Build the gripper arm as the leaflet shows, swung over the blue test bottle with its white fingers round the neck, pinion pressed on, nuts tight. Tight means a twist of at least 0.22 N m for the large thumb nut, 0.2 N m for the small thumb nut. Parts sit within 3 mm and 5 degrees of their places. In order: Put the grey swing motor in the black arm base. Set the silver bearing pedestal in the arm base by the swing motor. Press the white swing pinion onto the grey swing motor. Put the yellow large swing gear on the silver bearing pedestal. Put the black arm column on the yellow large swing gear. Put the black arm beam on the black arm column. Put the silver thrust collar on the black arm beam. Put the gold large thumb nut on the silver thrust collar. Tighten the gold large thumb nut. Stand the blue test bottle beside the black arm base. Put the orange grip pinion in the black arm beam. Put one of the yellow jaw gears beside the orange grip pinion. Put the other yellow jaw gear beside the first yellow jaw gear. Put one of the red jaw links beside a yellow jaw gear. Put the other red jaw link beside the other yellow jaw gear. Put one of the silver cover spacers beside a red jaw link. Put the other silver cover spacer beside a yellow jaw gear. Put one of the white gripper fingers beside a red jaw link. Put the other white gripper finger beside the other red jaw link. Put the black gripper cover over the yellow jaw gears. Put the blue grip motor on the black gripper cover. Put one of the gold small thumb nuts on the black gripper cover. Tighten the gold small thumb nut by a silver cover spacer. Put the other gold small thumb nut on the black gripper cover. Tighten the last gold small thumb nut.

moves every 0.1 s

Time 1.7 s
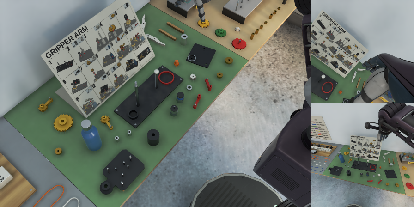C558 R529652430500600500428500569080t513490603i518589604m503590605r489590602l476588586e611629417

R500499498
R499500498
R497502495497500501500
R492504489493499503500
R487506482488498506500
R483508474482498508500
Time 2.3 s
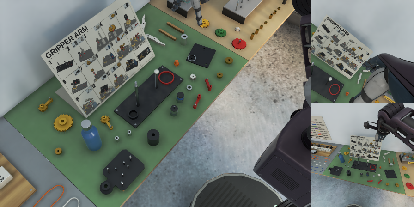C558 R526653426495599490427503568080t513490603i518589604m503590605r489590602l476588586e610630419

R480508467476499509500e495510506
R478505462470499511500e494511507
R476500456464500511500e493515509
R476495453458502511500e491520511
R477487453452504510500e491523512
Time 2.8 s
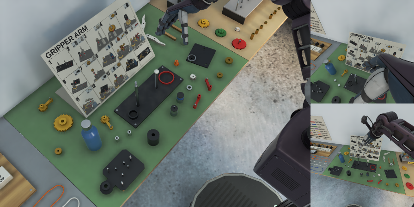C558 R513654404478575437424527559080t513490603i518589604m503590605r489590602l476588586e605638423

R480477457446505508500e491526512
R483467465439506505500e491528512
R484459478434507501500
R486455495430508497500
R487454513424508493500
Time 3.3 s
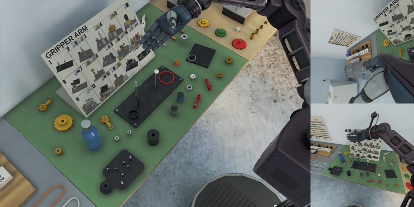C558 R504633388464477410427567512080t513490603i518589604m503590605r489590602l476588586e600652429

R491455526424507489500e500528509
R498456526429506484500e508507505
R504458518435506480500e516488501
R504469514438506477500e518478498
R495488518442507475500
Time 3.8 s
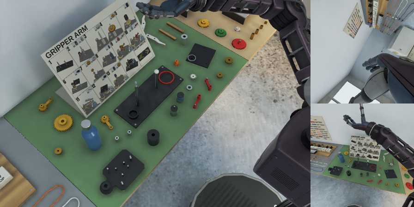C558 R502610403437422493443552436080t513490603i518589604m503590605r489590602l476588586e605654430

R486506524446509474500
R485518525449511473500e504475490
R490527524450513473500e504476489
R496533523451515473500
R503535522453516476500e504479489
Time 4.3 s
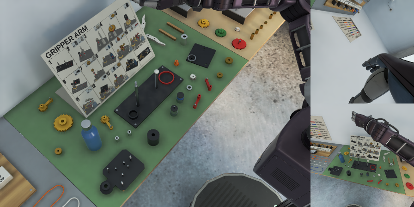C558 R496622419420488559440505420080t513490603i518589604m503590605r489590602l476588586e607641425

R509536520454518477500e504481490
R514535514456518478500e503483490
R518532507459518479500e503483489
R521528499462518481500e503485489
R523523494464518482500e503486490
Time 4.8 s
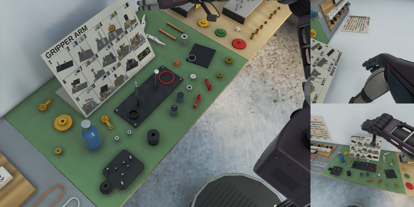C558 R505643426452565559414479453080t513490603i518589604m503590605r489590602l476588586e609632420

R523519490467516483500e503487491
R523514488470514484500e503488491
R522510485473513486500e503490492
R520506484477512488500e503491493
R517503485480510489500e503492493
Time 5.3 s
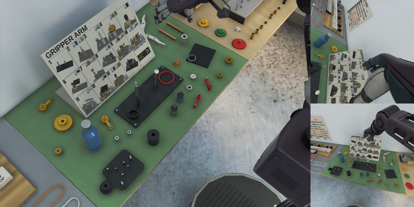C558 R518651418486596523402488487080t513490603i518589604m503590605r489590602l476588586e611626415

R515502487483508491500e502494494
R512500488487507493500e502496496
R509499490490505494500e501496497
R506499493493503496500e500497498
R502500496
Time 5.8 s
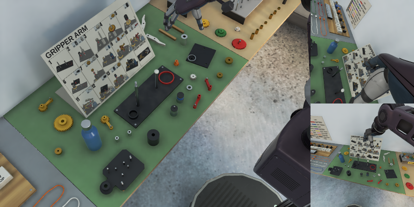C558 R524652413499600501400499500080t513490603i518589604m503590605r489590602l476588586e612624413

R501500498499500499500
hold
hold
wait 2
R499499498
R499499497
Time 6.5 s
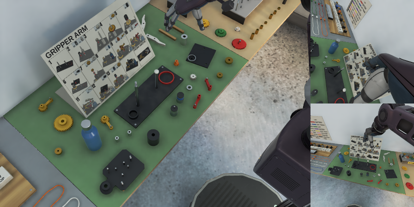C558 R524652412500600500400500500080t513490603i518589604m503590605r489590602l476588586e612624413

hold
hold
hold
R499502497
R499507495501500500500
R499523493502500500500
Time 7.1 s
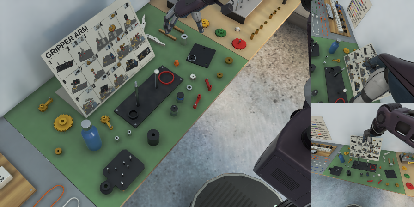C558 R524654411500600501400500500080t513490603i518589604m503590605r489590602l476588586e612624413

R498540492503501500500e505503504
R498550491504500500500e502503503
R498554490505500500500e498502502
R498555490506500500500e494505504
R498555490506500500500e489512508
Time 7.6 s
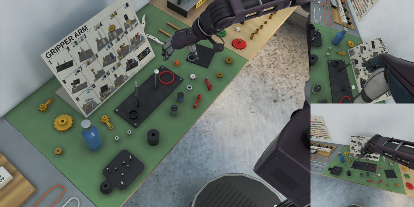C558 R523682407500600510400500501080t513490603i518589604m503590605r489590602l476588586e612626415

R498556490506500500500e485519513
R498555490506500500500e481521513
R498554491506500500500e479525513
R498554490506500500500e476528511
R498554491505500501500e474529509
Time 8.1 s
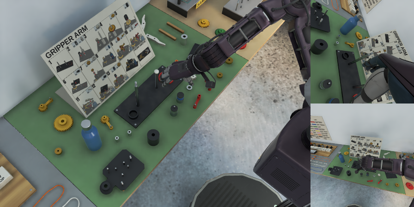C558 R522711403501598520400500501080t513490603i518589604m503590605r489590602l476588586e601638421

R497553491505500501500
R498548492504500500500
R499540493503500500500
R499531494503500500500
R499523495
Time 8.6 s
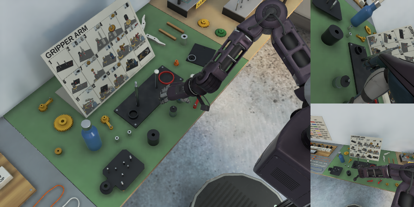C558 R521733400501597526400500501080t513490603i518589604m503590605r489590602l476588586e590654425

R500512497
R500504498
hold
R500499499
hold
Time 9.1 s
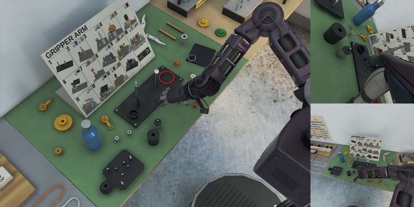C558 R521735399500597526400500501080t513490603i518589604m503590605r489590602l476588586e588657425

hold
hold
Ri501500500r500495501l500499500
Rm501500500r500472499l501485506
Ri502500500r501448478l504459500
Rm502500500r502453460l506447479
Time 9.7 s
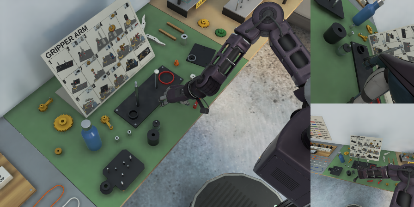C558 R521735399500597526400500501080t513490603i519589604m504590605r491547592l479558591e588656425

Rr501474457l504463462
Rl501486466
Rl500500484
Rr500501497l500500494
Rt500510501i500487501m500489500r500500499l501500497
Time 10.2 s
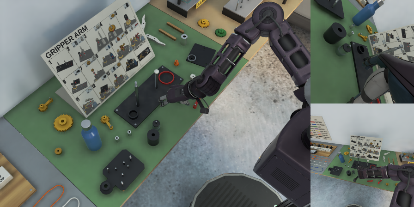C558 R521735399500597526400500501080t513490603i520588604m505589605r491534556l482533552e588656425

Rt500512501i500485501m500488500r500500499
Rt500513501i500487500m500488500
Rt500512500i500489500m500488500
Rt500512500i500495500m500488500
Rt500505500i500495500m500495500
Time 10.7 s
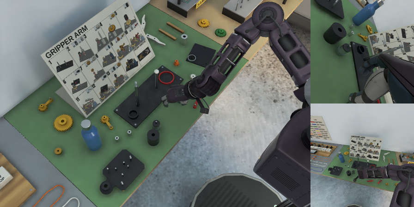C558 R521735399500597526400500501046t513510605i520569605m505569605r492534555l482533550e588656425

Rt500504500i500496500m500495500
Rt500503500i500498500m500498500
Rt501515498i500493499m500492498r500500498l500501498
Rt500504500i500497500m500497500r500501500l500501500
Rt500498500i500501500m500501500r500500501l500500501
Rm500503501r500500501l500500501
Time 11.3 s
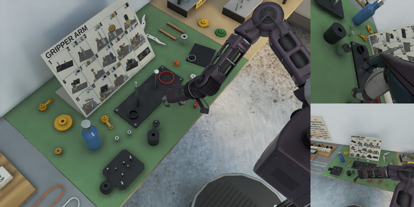C558 R521735399500597526400500501034t513517604i520564605m505564605r492534555l482533550e588656425

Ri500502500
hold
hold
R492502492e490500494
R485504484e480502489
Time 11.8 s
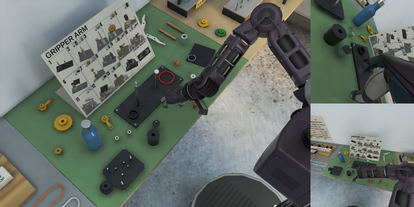C558 R519736398500597526400500501040t513513604i520566605m505565605r492534555l482533550e587656424

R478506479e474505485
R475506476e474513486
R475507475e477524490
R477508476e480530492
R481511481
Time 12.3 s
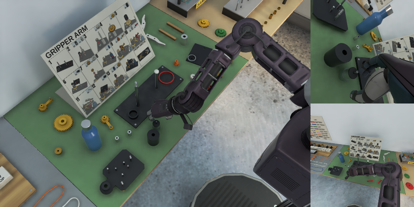C558 R506740386501597526400501501040t513513604i520566605m505565605r492534555l482533550e574665418

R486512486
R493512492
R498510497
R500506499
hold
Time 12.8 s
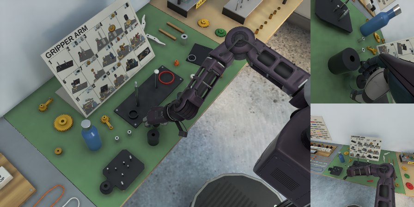C558 R504745383501597526400500501040t513513604i520566605m505565605r492534555l482533550e569671415

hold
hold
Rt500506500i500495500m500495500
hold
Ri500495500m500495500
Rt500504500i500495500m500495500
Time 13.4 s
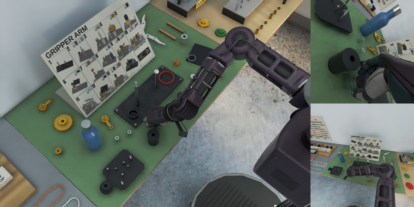C558 R504745383500597526400500501029t513518604i520560605m505560605r492534555l482533550e570671415

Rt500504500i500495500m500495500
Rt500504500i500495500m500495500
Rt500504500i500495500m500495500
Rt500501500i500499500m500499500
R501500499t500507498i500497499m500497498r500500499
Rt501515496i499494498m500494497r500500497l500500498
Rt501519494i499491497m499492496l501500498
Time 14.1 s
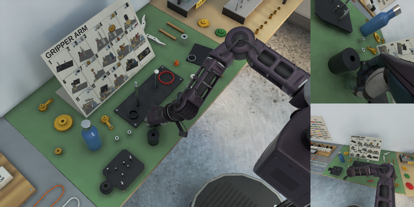C558 R504745383500597526400500501021t513522604i520556605m505555605r492534554l482533550e570671415

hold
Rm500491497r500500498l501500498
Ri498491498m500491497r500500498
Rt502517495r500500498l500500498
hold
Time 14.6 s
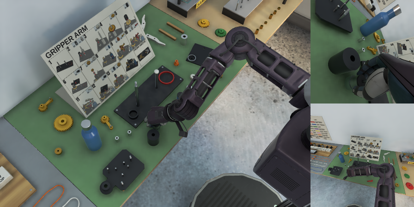C558 R504745383500597526400500501020t513522604i520555605m505555605r492534551l482533547e570671415

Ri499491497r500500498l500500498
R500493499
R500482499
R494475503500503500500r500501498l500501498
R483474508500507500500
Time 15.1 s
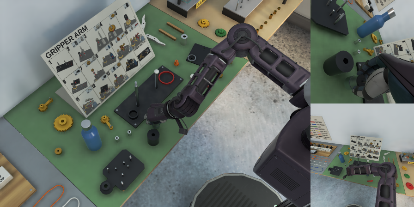C558 R503739384501597526400500503020t513522604i520555605m505555605r492534549l482534544e570668415

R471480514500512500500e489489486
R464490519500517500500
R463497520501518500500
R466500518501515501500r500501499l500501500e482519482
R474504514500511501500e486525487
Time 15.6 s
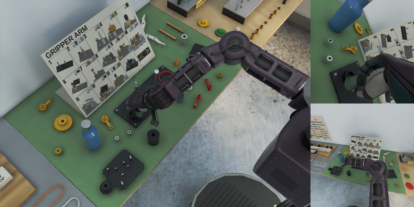C558 R486734393508597525404501529020t513522604i520555605m505555605r492535547l482535543e562669406

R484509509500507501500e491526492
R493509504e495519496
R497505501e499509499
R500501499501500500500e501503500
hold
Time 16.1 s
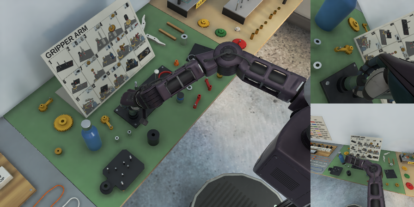C558 R481737396509597524406500535020t513522604i520555605m505555605r492535547l482535543e560677404

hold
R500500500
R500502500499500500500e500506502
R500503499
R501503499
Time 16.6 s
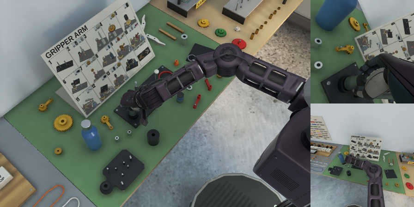C558 R481738396509597523406501535020t513522604i520555605m505555605r492535547l482535543e560679404

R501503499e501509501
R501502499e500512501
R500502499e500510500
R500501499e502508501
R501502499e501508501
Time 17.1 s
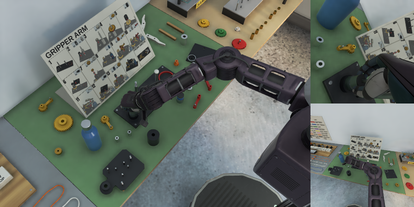C558 R481740396509597523406501535020t513522604i520555605m505555605r492535547l482535543e560684404

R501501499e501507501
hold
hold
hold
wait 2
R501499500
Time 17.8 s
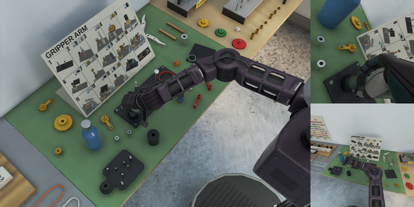C558 R481740396509597523406501535020t513522604i520555605m505555605r492535547l482535543e561685405

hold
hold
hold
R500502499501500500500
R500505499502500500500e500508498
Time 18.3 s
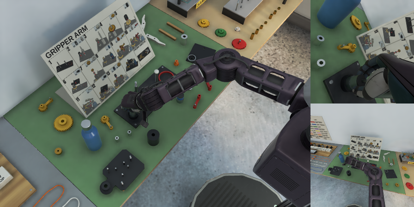C558 R481741396509597524406500535020t513522604i520555605m505555605r492535547l482535543e561685405

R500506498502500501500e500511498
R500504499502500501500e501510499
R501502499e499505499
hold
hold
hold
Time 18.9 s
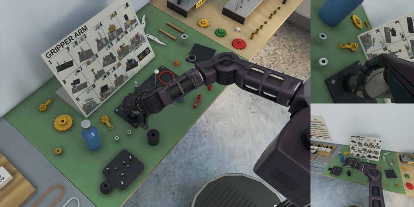C558 R481743396509596526406499535020t513522604i520555605m505555605r492535547l482535543e561689404

Rt500509498i499495499m500496499
Rt501500500i500499500m500499500
Rt500498500i500502500m500502500
Rt500496500i500504500m500504500
Rt500492500i500510500m500510500r500500501l500500501
Rt500492500m500509500r500499505l500498504
Rt500495500i500505500r500499504l500499503
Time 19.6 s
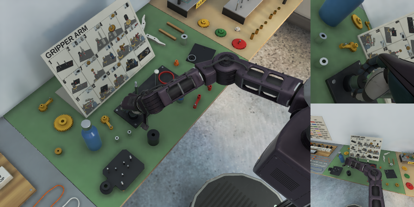C558 R481743396509596526406499535037t513514604i520564605m505564605r492535548l482535544e561689404

Rm500502500l501498504
Rr500498503l501499503
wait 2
Rr500500501l500500501
Rl500500501
Rr500501501
hold
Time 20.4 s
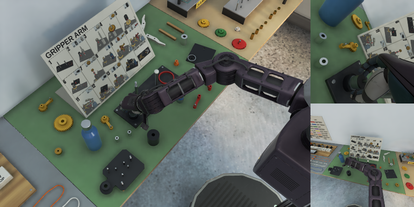C558 R481743396509596526406499535040t513512604i520565605m505566605r492533554l482533550e561689404

R500492499t500499500i500502500m500502500
R500479499r500501501
R500466499
R501455499t500499500
R501449500500501500500
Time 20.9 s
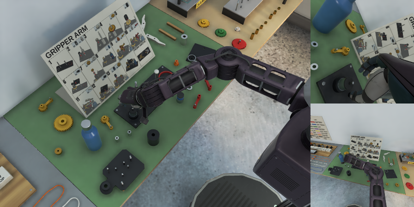C558 R481730396508596526406499535043t513512604i520567605m505568605r492534555l482533550e561682406

R501446501499502500500
R505449509497504501500e508445503
R512454521495506502500e517437509
R520466534494508503500e526458518
R525482542492509503500e531484527
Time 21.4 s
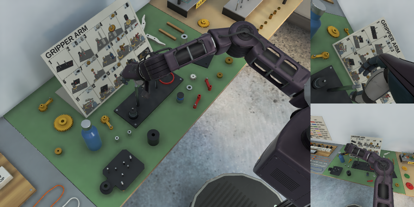C558 R486706404507598519410498543043t513511604i520567605m505568605r492534555l482533550e568659410

R527493548492510504500e533498531
R528498549492511504500e534504530
R529500549491511505500e536505528
R529499548491512506500e536507525
R529499548492513506500e536509522
